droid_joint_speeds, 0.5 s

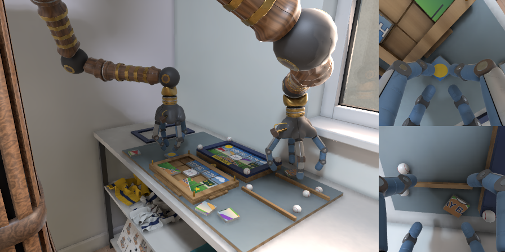R joints 33 57 -96 66 54 -77 -3, 751 -227 66, 2 -14 -99, 72 69 -8, 124, tips 0 -72 179, 72 0 178, 0 72 179, -72 0 179. L joints 69 45 -116 109 39 -87 52, 499 198 62, 0 0 -100, -100 1 0, 42, tips 0 31 179, 31 0 179, 0 -31 179, -31 0 179. Torso joints 534. Base. Camera -50 -713 488, 55 78 -31, 82 -58 0

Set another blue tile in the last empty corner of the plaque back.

[-0.08, -0.02, -0.02, -0.14, 0.01, 0.08, -0.02, 0.36, 0.000, 0.000, 0.000, 0.000, 0.000, 0.000, 0.000, 0.000, 0.000, 0.000, 0.000, 0.000, -0.02, -0.04, -0.05, -0.09, -0.06, 0.09, -0.03, 0.78, 0.000, -0.003, 0.000, -0.002, 0.000, 0.000, 0.000, 0.003, 0.000, 0.003, 0.000, 0.000, 0.001, 0.000, 0.000, 0.000]
